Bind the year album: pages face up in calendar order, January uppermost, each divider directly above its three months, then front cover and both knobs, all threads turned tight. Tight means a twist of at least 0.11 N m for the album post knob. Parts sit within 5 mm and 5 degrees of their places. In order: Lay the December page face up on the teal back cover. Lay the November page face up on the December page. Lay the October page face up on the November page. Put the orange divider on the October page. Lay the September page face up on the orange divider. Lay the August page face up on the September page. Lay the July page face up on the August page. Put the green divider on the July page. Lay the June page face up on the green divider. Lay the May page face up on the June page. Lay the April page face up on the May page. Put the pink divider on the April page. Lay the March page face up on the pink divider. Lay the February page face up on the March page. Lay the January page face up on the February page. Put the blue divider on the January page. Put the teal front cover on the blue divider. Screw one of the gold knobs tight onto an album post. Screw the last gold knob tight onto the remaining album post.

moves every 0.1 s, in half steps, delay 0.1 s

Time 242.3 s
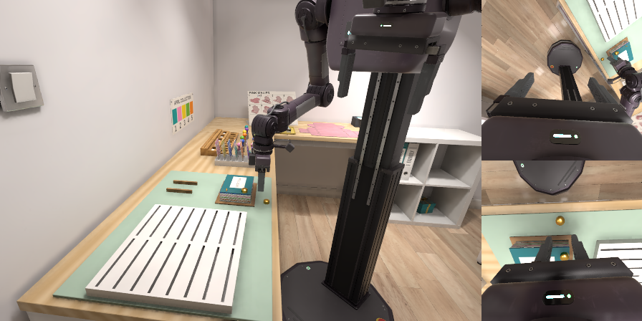C521 R525602440500600500510500400038e585527505 L559516355506598517440490579110e625431323

R523512501500456500500
R516508500500478500500e488498511
R511502502e493500504
Re498500499
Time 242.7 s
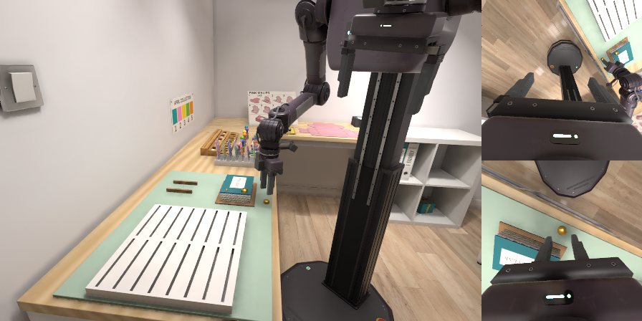C521 R529604440500600501539501408038e582526509 L559516355506598517440490579110e624431323

R502500501
hold
hold
R500510502
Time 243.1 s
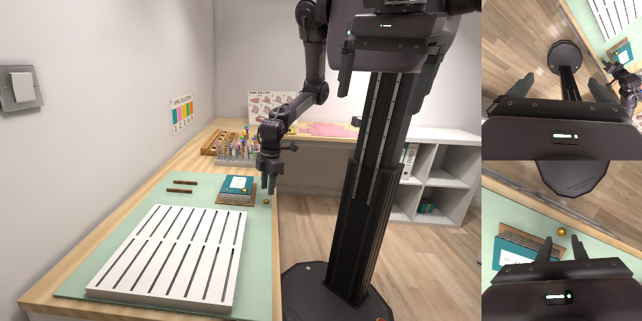C521 R529605440500600501538501408038e582526509 L559516355506598517440490579110e624431323

R500522502
R500536502
R500542502
R500538502
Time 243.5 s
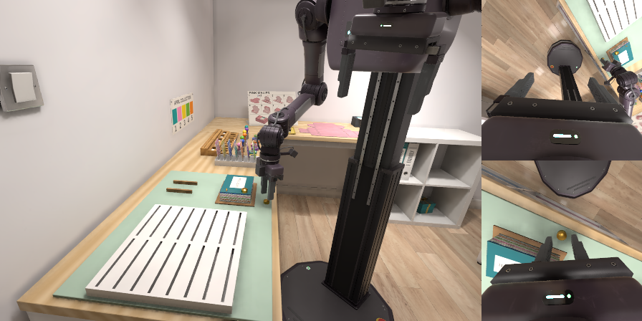C521 R529612440500600501538501407038e580527509 L559516355506598517440490579110e624431323

R500526502
R500514502
hold
hold
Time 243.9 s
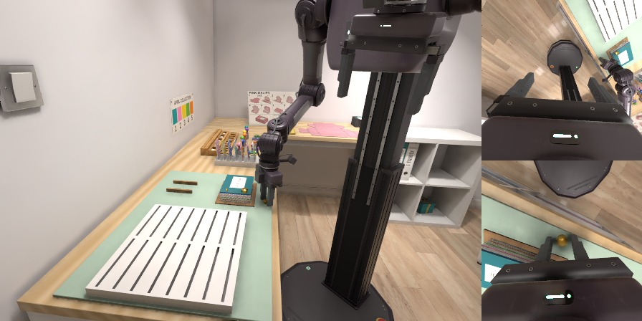C521 R529616440500600501538500407038e578527508 L559516355506598517440490579110e625431323

R502498501500498500462
hold
hold
hold
hold
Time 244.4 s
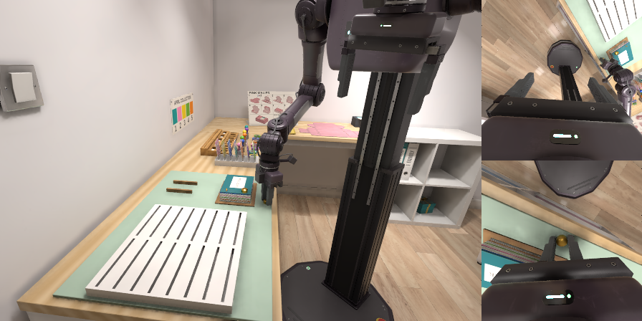C521 R529616440500600501539501408022e578527508 L559516355506598517440490579110e625431323

hold
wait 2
R500480502498488500500
R500460500498470500500
R496436501500444500500
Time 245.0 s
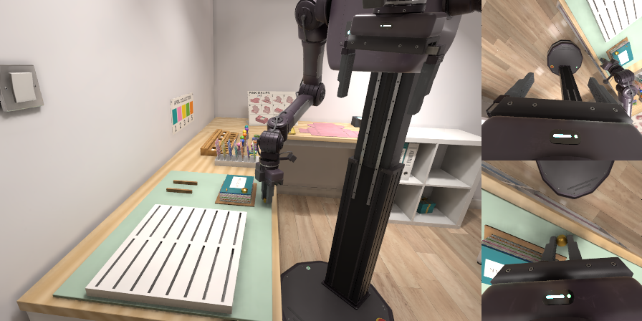C521 R529611440500600500548500412021e579527510 L559516355506598517440490579110e624431323

R488420503502418500500
R462424503502402500500
R437440502500394500500
R415462503500390498500
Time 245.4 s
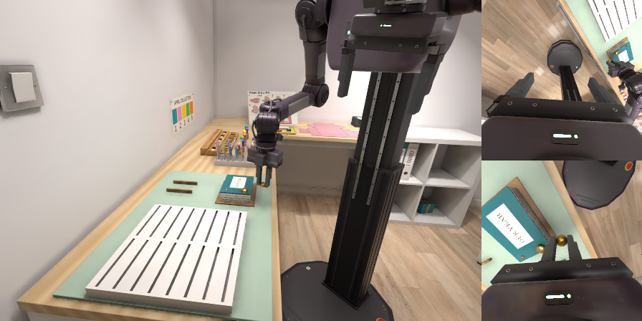C521 R521596441500600500594500465021e582529501 L559516355506598517440490579110e624431323

R405482506502390500500
R402492504502394500500
R409498505500404500500
R433502505500428500500e437506476
